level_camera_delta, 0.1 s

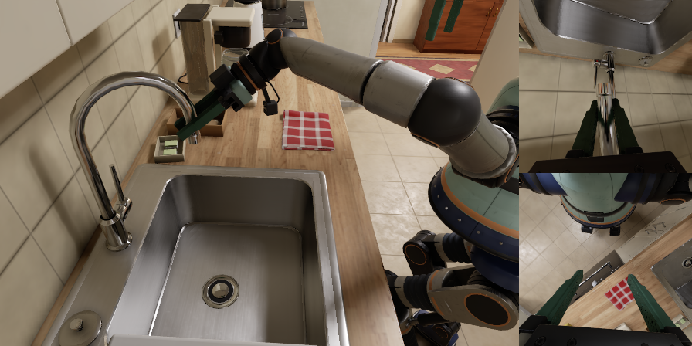R 419 246 812, 0 100 0, -75 0 -67, 80. L -140 340 537, -79 56 -26, 32 1 -95, 23. Camera 1488, 0 64 77, 100 0 0

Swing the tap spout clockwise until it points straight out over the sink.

R500500500500500500500 L511500465501498499495
